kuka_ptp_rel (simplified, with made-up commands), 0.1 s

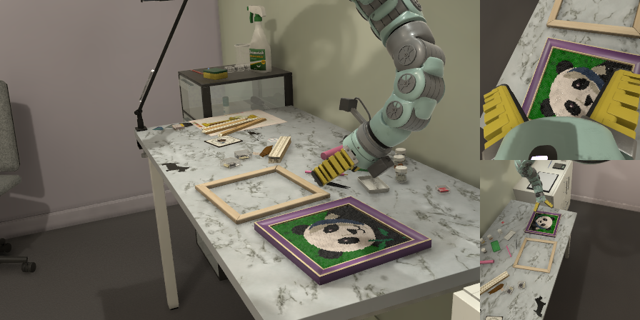R joints 99 -9 -22 17 -83 -29 -19, 266 29 144, -56 46 -68, 70 70 -10, 87. Torso joints 861. Camera 19 -885 503, 7 94 -33, 99 -10 -7

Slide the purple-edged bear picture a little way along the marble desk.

PTP_REL {A1 1.56, A2 -0.16, A3 -0.06, A4 0.07, A5 -0.20, A6 0.11, A7 -1.89}
